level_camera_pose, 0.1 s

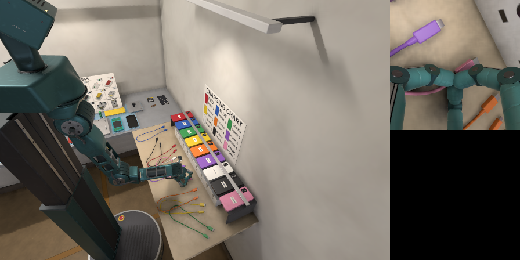R -15 1012 672, 46 87 17, 71 -24 -66, 0, tips 0 -9 138, 5 3 135, -8 5 138. Base. Camera 1016, 2 67 75, 100 -3 0
R496753418546587517571476434000t500500500i500500500m500500500 B500500500

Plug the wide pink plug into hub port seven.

Rt500505493i495497493m508495491
